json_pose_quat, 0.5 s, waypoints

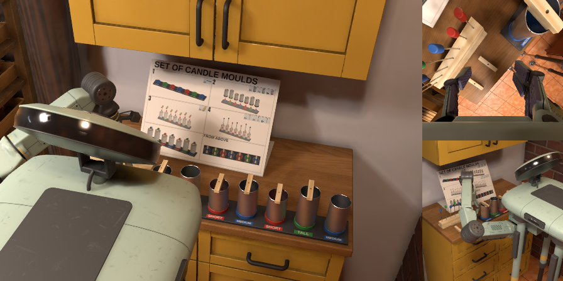R 534 129 120, 7 -13 -99, -79 -61 2, 84. Camera -478 -339 1017, 78 16 -60, 22 -97 3
{"arm": {"position": [0.534, 0.129, 0.120], "rotation": [0.041, 0.896, -0.438, 0.060], "gripper": 0.084}}

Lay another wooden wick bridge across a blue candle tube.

{"arm": {"position": [0.535, 0.208, 0.063], "rotation": [0.056, 0.729, -0.680, 0.059]}}
